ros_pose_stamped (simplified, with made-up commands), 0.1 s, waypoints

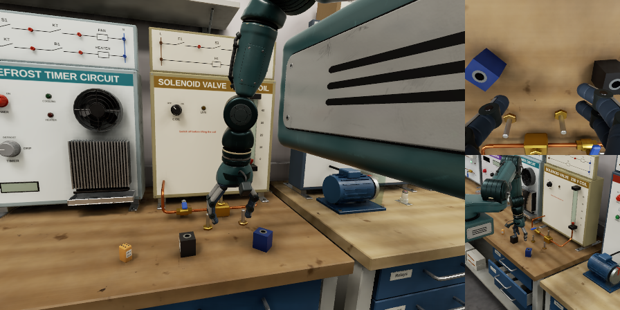R 457 125 89, 14 0 -99, 0 100 0, 64, tips 0 -40 122, 10 39 123, -10 39 123. Camera -13 267 313, 94 -28 -18, -28 -96 3
pose: {position: {x: 0.4567, y: 0.1252, z: 0.0887}, orientation: {x: -0.002, y: 0.998, z: 0.001, w: 0.070}}
gripper: {position: 0.0641}
thumb: {thumb_x: 0.0000, thumb_y: -0.0397, thumb_z: 0.1224}
index: {index_x: 0.0097, index_y: 0.0388, index_z: 0.1232}
middle: {middle_x: -0.0097, middle_y: 0.0388, middle_z: 0.1232}

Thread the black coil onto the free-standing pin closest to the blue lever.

pose: {position: {x: 0.4627, y: 0.1587, z: 0.0846}, orientation: {x: -0.002, y: 0.998, z: -0.002, w: 0.067}}
gripper: {position: 0.0528}
thumb: {thumb_x: 0.0000, thumb_y: -0.0339, thumb_z: 0.1225}
index: {index_x: 0.0097, index_y: 0.0320, index_z: 0.1232}
middle: {middle_x: -0.0097, middle_y: 0.0320, middle_z: 0.1232}
